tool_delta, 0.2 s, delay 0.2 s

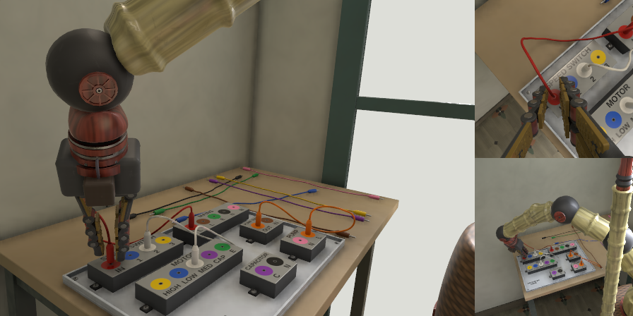R -178 249 478, -11 90 42, 96 -1 27, 18. Camera 316, 1 22 98, 100 -6 0

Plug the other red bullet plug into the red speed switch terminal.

R498499494500492500500
